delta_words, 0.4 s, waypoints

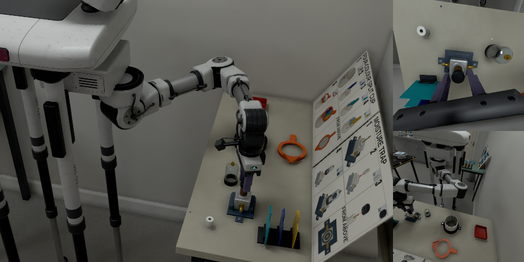R 184 936 1021, 0 100 1, -14 -1 99, 39. Base. Camera 1037, 3 59 80, 100 -4 0

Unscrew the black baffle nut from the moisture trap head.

R right 0 tipnear 1 cw 52 close 39 B500500500
